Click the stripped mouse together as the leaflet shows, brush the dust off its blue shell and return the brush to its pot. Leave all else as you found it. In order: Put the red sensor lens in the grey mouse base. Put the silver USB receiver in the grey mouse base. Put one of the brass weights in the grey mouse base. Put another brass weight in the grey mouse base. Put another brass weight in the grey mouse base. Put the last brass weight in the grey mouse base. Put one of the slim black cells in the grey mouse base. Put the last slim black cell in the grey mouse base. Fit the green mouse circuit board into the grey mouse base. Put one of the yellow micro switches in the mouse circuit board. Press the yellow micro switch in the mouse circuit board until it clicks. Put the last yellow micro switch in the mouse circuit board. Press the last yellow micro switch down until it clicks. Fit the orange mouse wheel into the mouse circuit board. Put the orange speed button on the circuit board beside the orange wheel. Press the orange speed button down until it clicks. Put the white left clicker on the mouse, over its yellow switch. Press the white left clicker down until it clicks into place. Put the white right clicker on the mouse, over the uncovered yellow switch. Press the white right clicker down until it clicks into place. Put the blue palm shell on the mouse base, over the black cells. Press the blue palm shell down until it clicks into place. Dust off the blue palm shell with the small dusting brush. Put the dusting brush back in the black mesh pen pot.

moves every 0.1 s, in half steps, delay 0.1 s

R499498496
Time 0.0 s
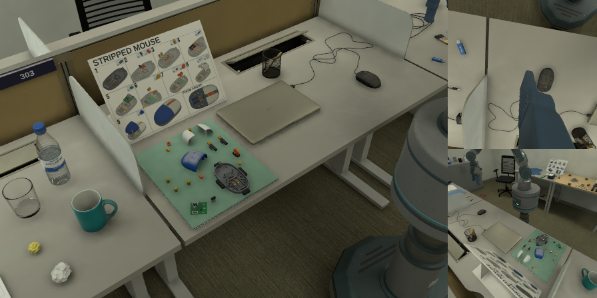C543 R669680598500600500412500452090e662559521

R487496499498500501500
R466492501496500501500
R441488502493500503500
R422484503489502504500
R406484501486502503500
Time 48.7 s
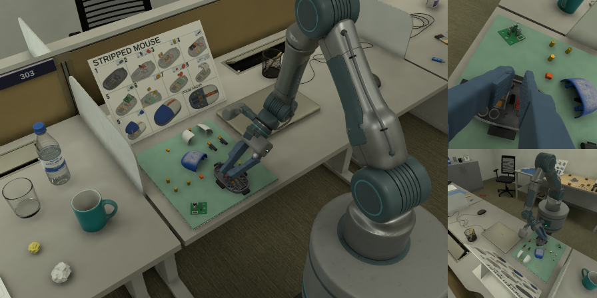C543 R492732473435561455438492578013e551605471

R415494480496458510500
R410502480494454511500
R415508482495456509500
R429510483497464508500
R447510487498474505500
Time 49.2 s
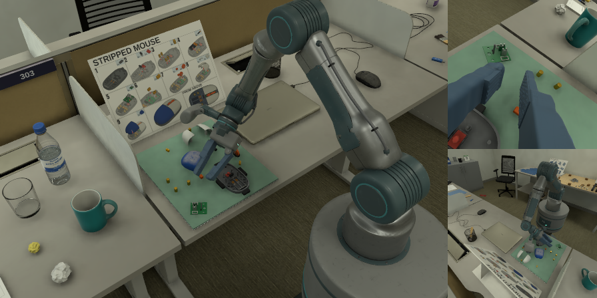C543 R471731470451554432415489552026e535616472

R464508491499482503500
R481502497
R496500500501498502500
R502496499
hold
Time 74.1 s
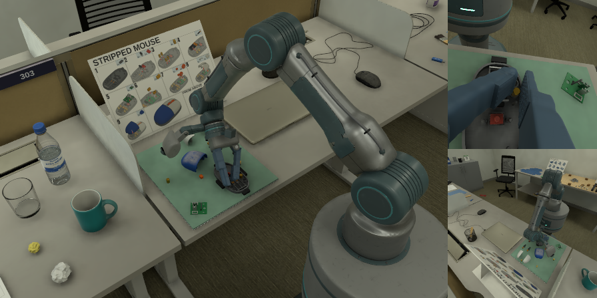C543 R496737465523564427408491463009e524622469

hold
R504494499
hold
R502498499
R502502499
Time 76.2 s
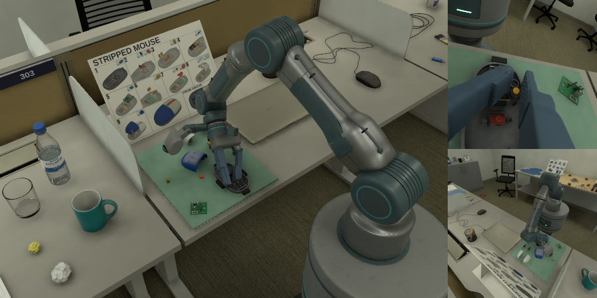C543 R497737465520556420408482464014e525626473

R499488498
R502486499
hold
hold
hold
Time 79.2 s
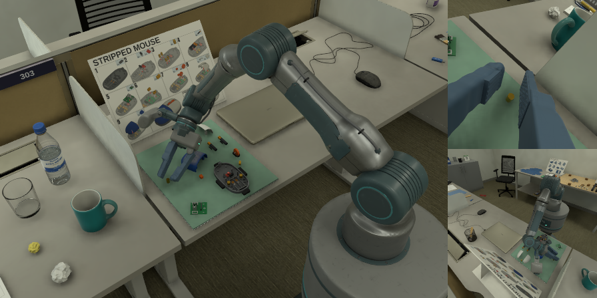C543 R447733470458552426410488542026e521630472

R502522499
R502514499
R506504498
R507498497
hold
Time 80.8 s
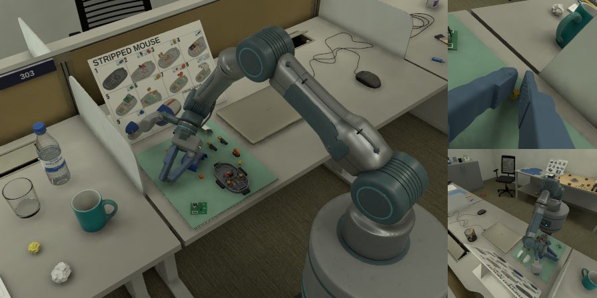C543 R448737470459552425410488541009e520632473

R566476498503492501500
R583472497502488499500
R601472499502486499500
R610472500502484499500
R615474497502484499500
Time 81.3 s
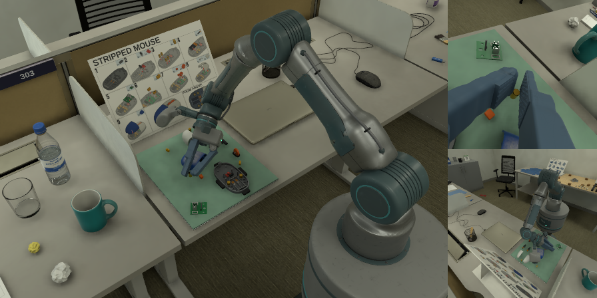C543 R468731470465554424407486533009e528623473

R615478497500484500500
R615486497498484501500
R613496498496482501500
R603512498496484501500
R583526497496486501500
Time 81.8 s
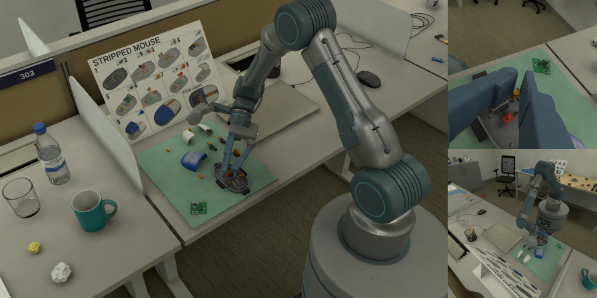C543 R497728469474553419403485521009e541614475

R551534497
R521534498500496500500
R506520498
R501506497
hold
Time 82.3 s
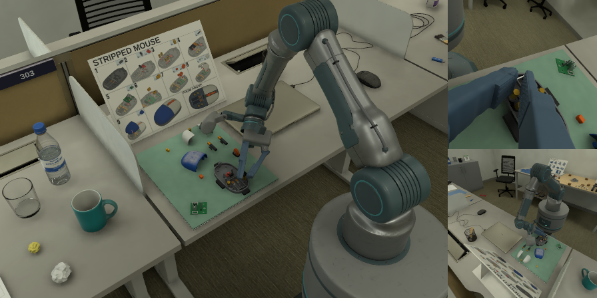C543 R506735468478552418403484516009e544618480

hold
hold
hold
R499498498
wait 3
R499502498
hold
R499502498
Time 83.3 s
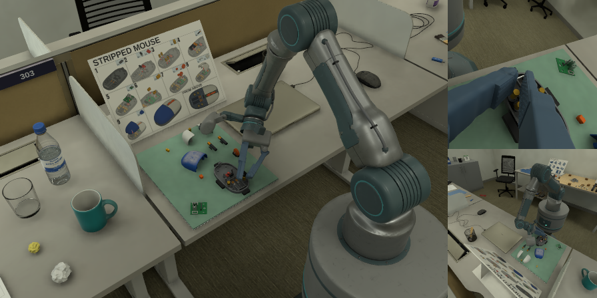C543 R505735468478552418403484516009e543619480

R500500500
R500502500
R502504499
hold
hold
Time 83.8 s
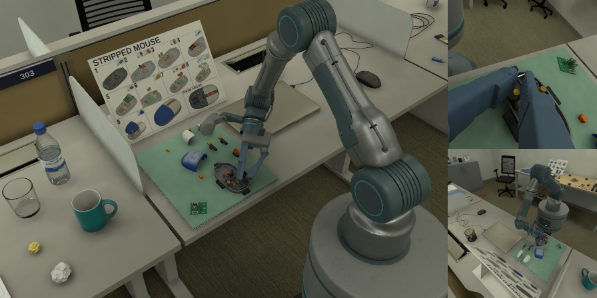C543 R505736468478552418403484516009e543619481

R499498498
hold
R499498498500498500505
hold
R501498497500500500500
R502498499
hold
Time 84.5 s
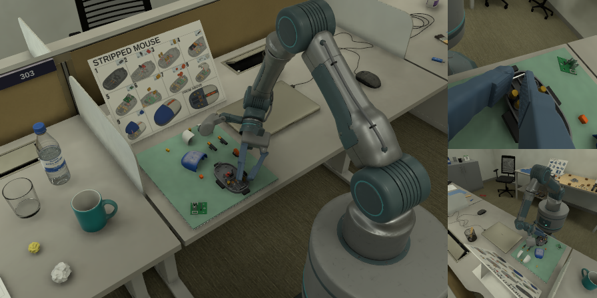C543 R505737468479552417402484515014e543620481

R499496498
R497490499
R493478505503498497500
R484468515508496493540
R468468532516494487540
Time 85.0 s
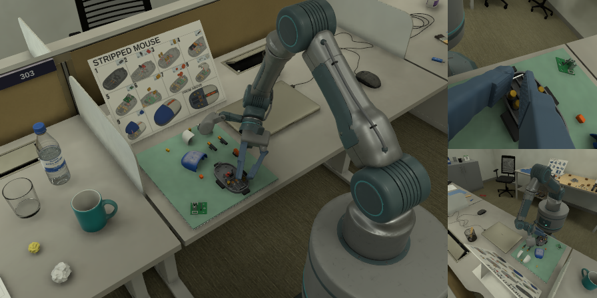C543 R504735469479553418402485515014e543619480

R453474551526492483540
R437480568535492480540
R427486576541492477540
R422490580546494480536
R423496582547498483500
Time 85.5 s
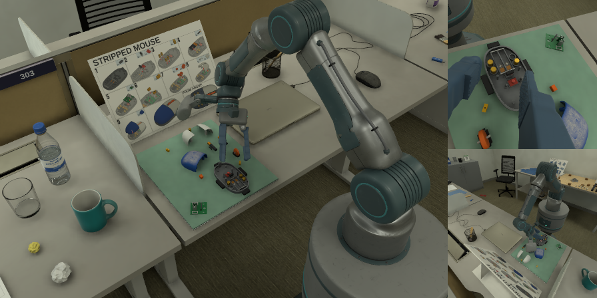C543 R491729484495573432400499507060e536615472

R424500584549500489500
R424504584549502493500
R421508583551504497500
R423514582550506502500
R429514576545506506500
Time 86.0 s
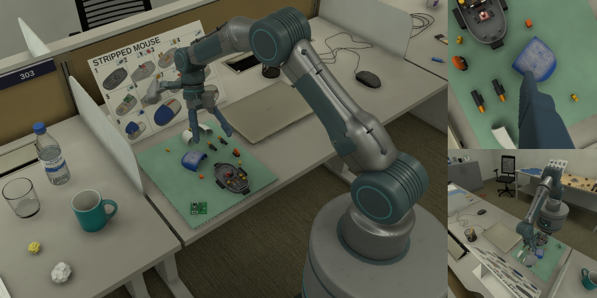C543 R471729506505595468401508509090e526620468

R439512567540506508500
R453510551531506507500
R470508533522504506500
R487504516512502504500
R498500505
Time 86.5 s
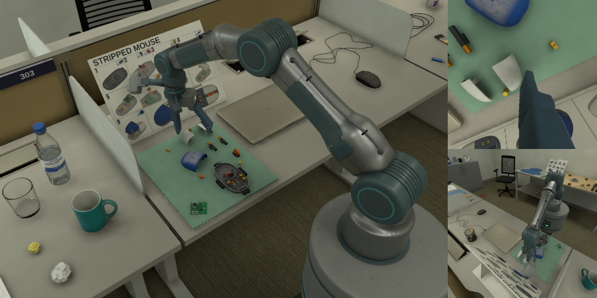C543 R456733522500600498401500515090e520624466

R503498501
hold
hold
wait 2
R506496500
hold
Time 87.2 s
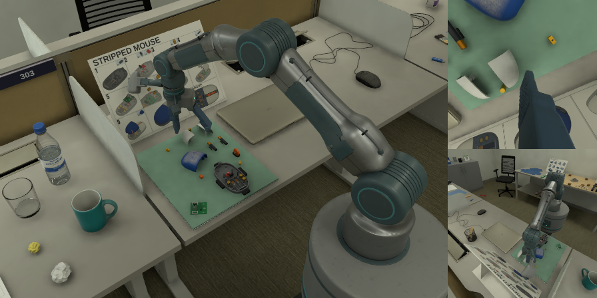C543 R456733522500600499401500515090e520624466

hold
hold
R502510499
R502520499
R502526499
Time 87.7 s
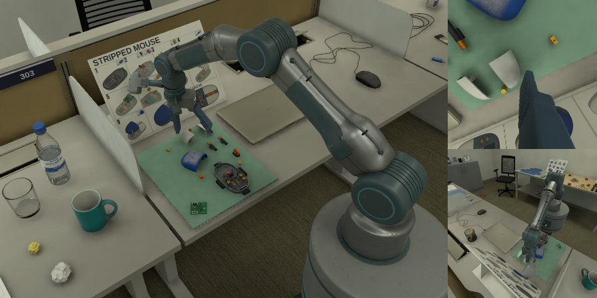C543 R456734522500600499401500515090e520624466

R500526500
R501526497
R501524497
R506512498
R514504499
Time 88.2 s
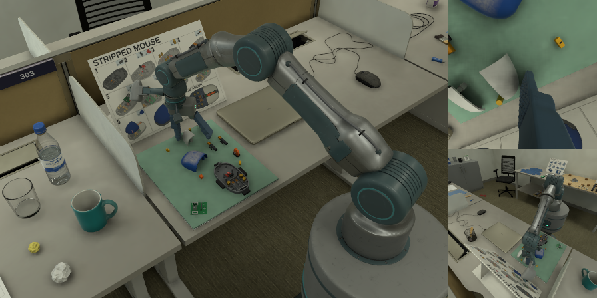C543 R456742522500600499401500515090e518628467

R525496497
R533496496
R536496494
R536498494
R523496497
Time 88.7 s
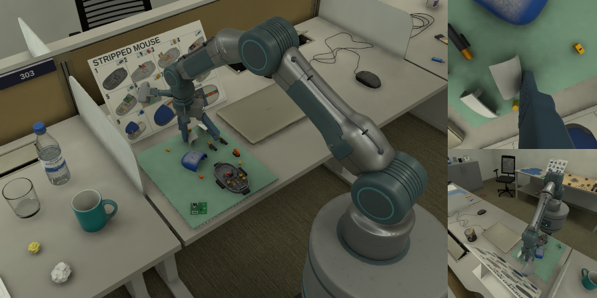C543 R463742521499600500401499515090e521624467

R510498498
hold
hold
R500494500
R497488499
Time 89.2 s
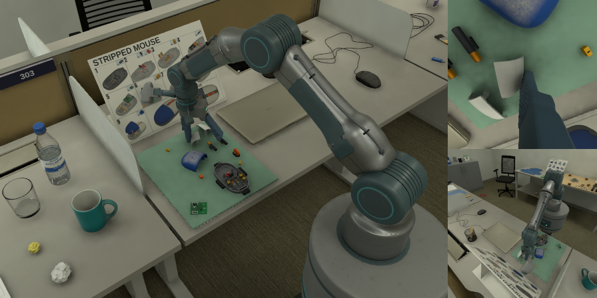C543 R465742521500600500401500515090e523622467

R497472499
R500456500500498500460
R503446503504484494460
R505450507507466486460
R503460507512450480460
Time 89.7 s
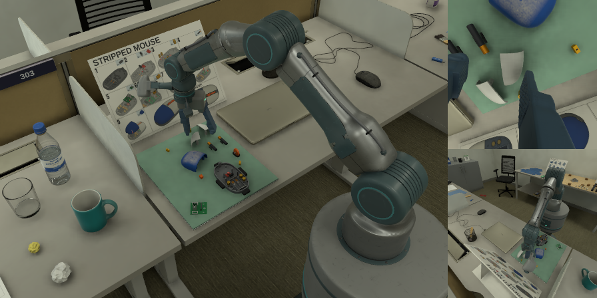C543 R464733521502600501400502508055e524619465

R506472509513442478478
R506476510514438475500
R507478512510436472500
R504478511510438472500
R504480511509440473500
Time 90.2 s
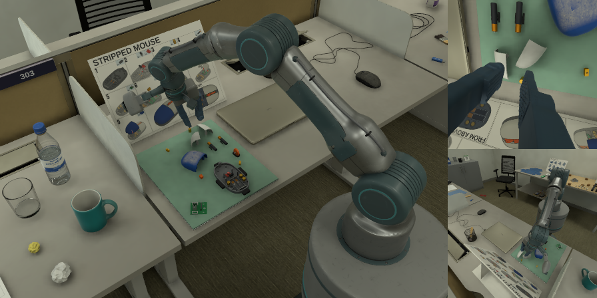C543 R465726524521596520417528452026e519619460

R506478510508440471500
R504480511507438469500
R504482511507440469500
R504486511505442470500
R504494511505440468500
